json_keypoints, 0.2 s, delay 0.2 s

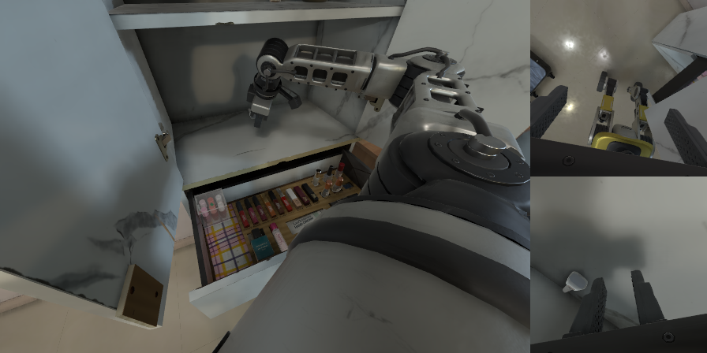R 460 -472 1024, 40 -21 -89, -40 83 -38, 29. L 385 165 1270, 0 -2 -100, 9 -100 2, 110. Base. Head -50 45. Camera 92 -62 1314, 45 -54 -71, -77 -64 0
{"right": {"points": [411.2, -446.3, 1130.8, 469.5, -492.1, 1033.3, 449.7, -451.1, 1014.6]}, "left": {"points": [385.3, 167.5, 1390.1, 390.9, 100.5, 1271.3, 379.7, 230.0, 1268.9]}, "base": [0.0, 0.0, 0.000], "head": [-0.874, 0.785]}

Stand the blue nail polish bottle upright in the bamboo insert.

{"right": {"points": [480.3, -498.8, 1120.3, 532.0, -553.0, 1023.4, 542.5, -505.6, 1015.0]}, "base": [-0.1, 0.0, 0.000], "head": [-0.872, 0.785]}
